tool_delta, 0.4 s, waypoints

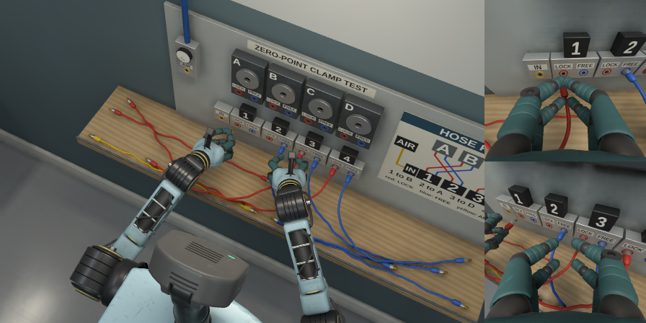R 148 1385 855, 3 53 85, 100 0 -4, 17, tips 19 -17 131, 19 16 131, -19 17 131, -19 -17 131. L -14 1414 956, 47 41 78, 86 0 -52, 0, tips 19 2 130, 19 -6 133, -19 -7 132, -19 10 133. Base. Camera 1559, 2 85 53, 100 -2 0

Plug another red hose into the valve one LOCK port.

R500500500i500500500m500500500r500499500 L500500500500500500501t500469476i500547455m500545458r500452456 B500500500
